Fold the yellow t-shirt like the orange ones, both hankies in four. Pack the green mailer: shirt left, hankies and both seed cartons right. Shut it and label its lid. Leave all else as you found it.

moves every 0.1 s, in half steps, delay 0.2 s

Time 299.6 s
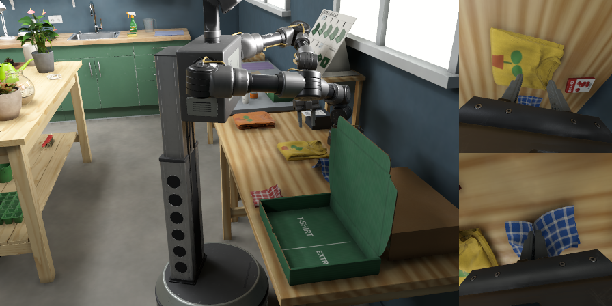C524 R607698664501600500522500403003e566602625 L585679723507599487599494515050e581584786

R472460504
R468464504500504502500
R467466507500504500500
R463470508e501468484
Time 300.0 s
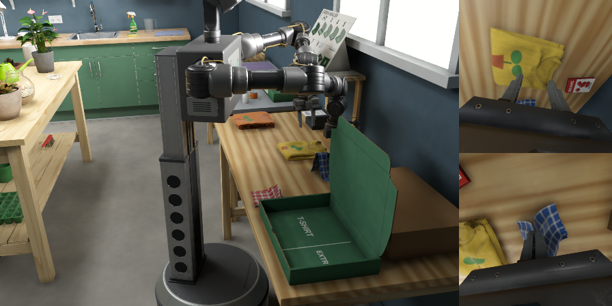C524 R602689665500600500520500402003e567596619 L585679723507599487599494515050e581584786

R459474508500504500500e500464492
R459478508
R457480511500504502500
R457484511e498480498
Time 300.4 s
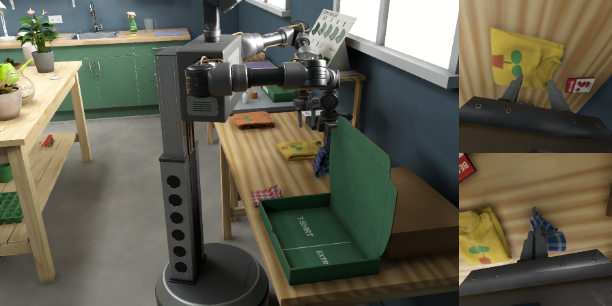C524 R594683666501600500518500402003e567590616 L585679723508599487599494515050e581583786

R465482509500502500500e497470505
R469484508500502500500e497472505
R477486507e498484502
R482494504500502502500
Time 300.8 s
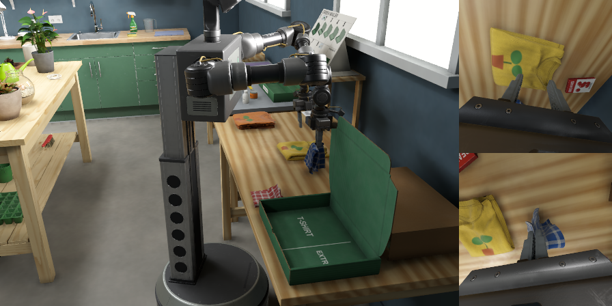C524 R586680668500600500516500401003e567585616 L585679723507599487599495515050e581584786

R490496502
hold
R500500500
hold
